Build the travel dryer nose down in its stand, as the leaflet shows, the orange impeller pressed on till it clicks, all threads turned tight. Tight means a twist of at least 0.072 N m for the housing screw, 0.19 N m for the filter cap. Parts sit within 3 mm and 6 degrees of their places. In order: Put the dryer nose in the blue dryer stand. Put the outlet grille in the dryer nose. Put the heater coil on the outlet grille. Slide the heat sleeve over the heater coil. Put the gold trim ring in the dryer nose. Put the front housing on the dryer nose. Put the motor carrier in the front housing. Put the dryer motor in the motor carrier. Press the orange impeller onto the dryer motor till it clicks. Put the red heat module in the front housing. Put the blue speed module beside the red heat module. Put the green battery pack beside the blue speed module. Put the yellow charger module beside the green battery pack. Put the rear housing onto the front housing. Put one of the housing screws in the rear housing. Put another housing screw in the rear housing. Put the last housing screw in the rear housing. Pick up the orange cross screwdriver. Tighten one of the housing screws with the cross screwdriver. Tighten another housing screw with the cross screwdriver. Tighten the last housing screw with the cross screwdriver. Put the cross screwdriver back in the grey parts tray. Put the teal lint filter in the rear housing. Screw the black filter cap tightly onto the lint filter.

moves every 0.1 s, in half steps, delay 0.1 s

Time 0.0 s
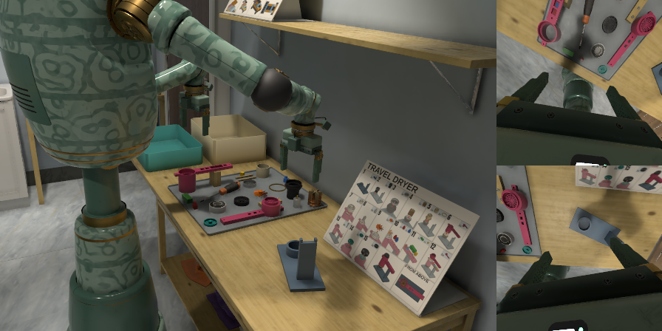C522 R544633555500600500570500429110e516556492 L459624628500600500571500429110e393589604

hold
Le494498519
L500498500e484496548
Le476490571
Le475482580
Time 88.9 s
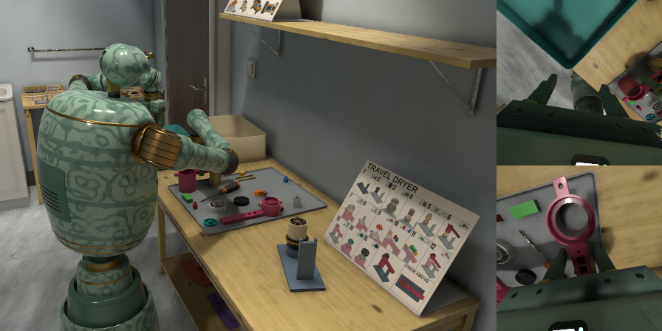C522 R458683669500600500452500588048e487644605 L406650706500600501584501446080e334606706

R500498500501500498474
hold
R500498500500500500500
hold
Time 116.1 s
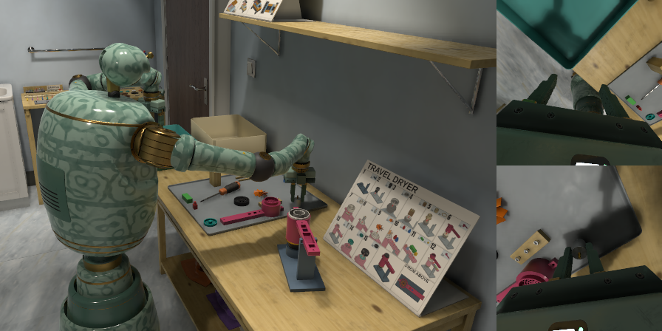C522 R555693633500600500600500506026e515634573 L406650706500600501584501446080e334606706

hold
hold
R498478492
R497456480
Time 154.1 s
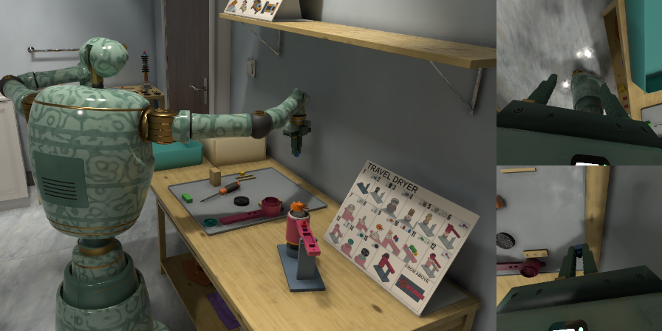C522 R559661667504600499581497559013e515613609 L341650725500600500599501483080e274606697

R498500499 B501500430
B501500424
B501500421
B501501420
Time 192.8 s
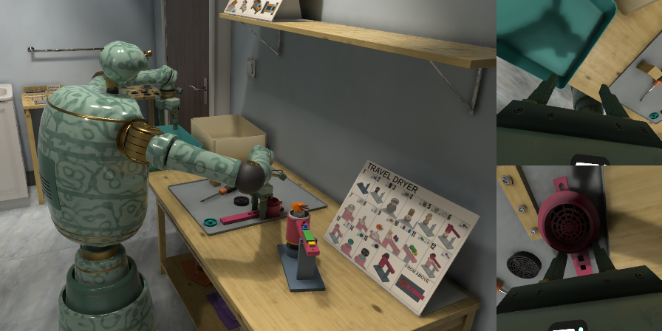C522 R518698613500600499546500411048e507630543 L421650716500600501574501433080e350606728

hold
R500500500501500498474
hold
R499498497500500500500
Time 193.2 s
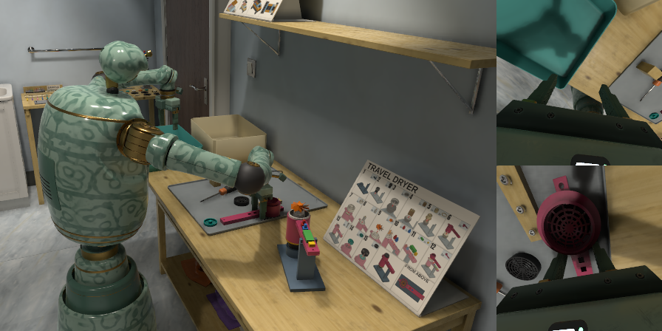C522 R518699613500600500546500411048e506631543 L421650716500600501574501433080e350606728

hold
hold
hold
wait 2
R501474498
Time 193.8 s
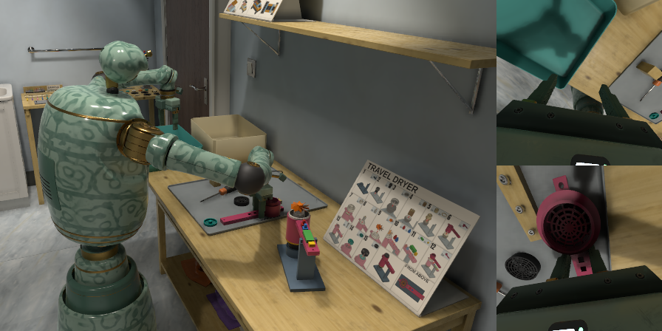C522 R518698613500600500546500411032e506631543 L421650716500600501574501433080e350606728

R503448495500498500500
R508418486500492500500
R513404473500488500500
R522398457500482500500
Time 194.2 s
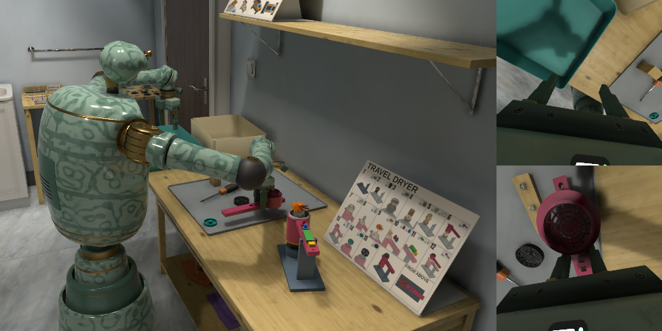C522 R519686611500600500550500413032e507626541 L421650716500600501574501433080e350606728

R529404445500476500500
R535412435499470502500
R539420426497466501500
R541430420498464499500
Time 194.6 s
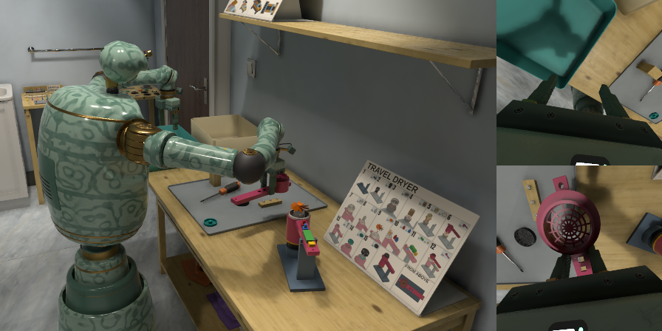C522 R525667599500600501565501424032e506617531 L421650716500600501574501433080e350606728

R544440414498462499500
R547448412500460500500
R547456412500460500500
R547464412498462499500
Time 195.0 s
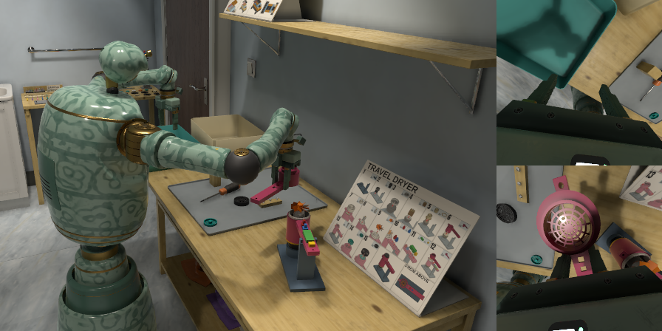C522 R536654579500600501585501448032e500612517 L421650716500600501574501433080e350606728

R545468413498462499500
R545472413498460499500
R546478411498460499500
R546484414498462499500
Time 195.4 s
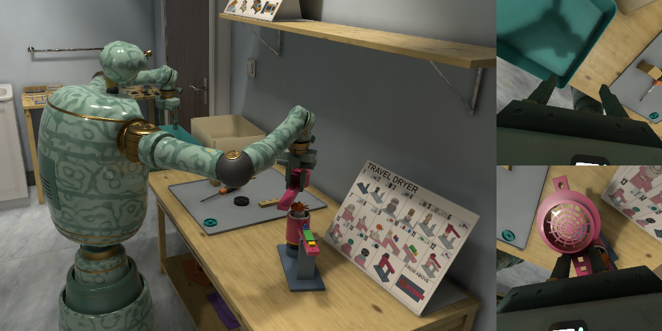C522 R544649563500600500596500470032e497611512 L421650716500600501574501433080e350606728

R545490415498462499500
R545498415500462500500
R542504418500464500500
R532514435498472499500
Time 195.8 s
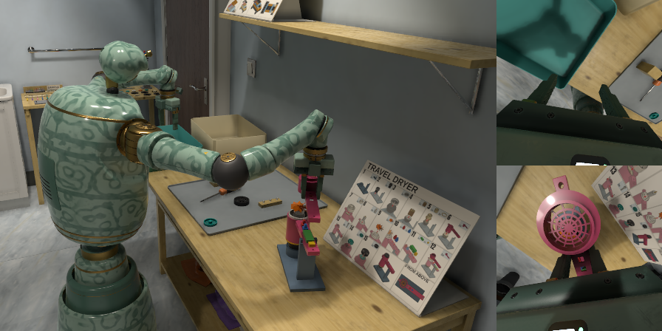C522 R553648546499600501600501498032e495611508 L421650716500600501574501433080e350606728

R522520457498480499500
R512516479
hold
hold
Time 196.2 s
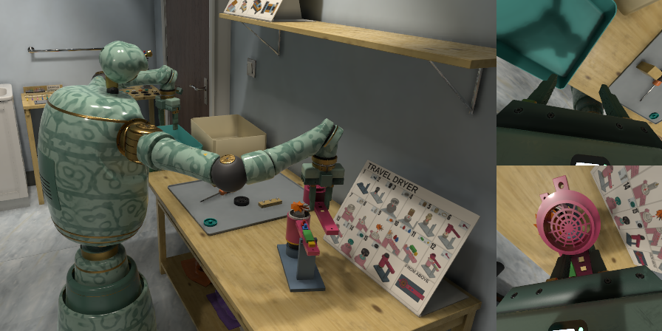C522 R558651538500600500600500510032e494612508 L421650716500600501574501433080e350606728

hold
hold
R478500499
R456502496
R444508494
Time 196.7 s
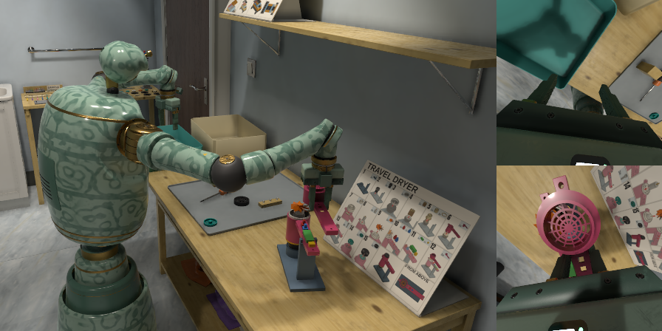C522 R556651538500600500600500510032e493612506 L421650716500600501574501433080e350606728

R448514494
R467524497
R487528499
R498520499
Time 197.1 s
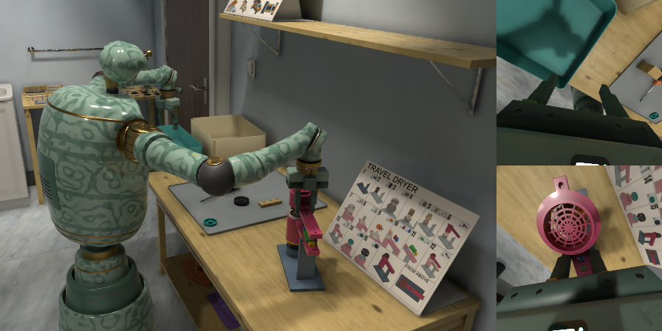C522 R546655537500600500600500510032e486611499 L421650716500600501574501433080e350606728

hold
R498498499501500498500
hold
hold
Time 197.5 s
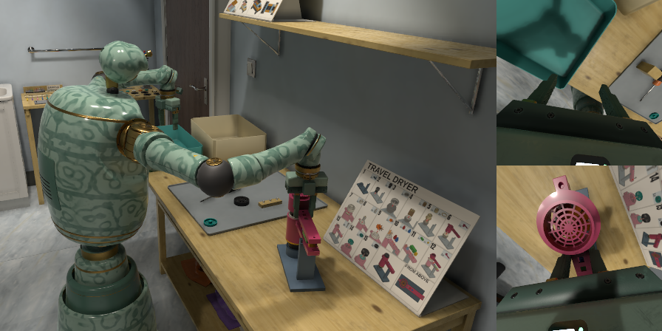C522 R546657537500600500600500509032e486611498 L421650716500600501574501433080e350606728

R500500500
R500504500
R500508500
R498510499
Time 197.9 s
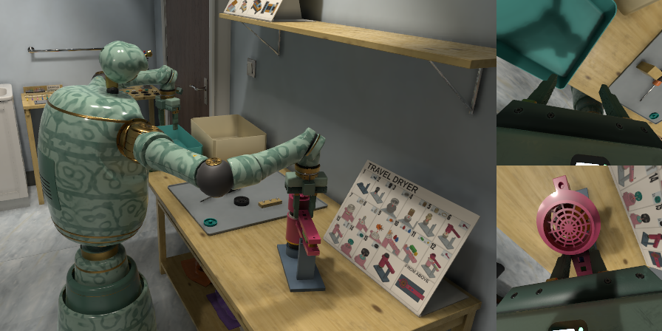C522 R546658537500600500600500510032e486611498 L421650716500600501574501433080e350606728

R498510499
R500510500
R500510500
R499510502
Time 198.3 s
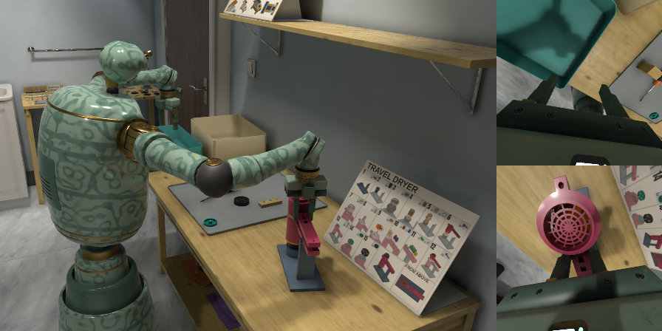C522 R546660536500600500600500509032e486611498 L421650716500600501574501433080e350606728

R498510499
R498510499
R498510499
R498508499
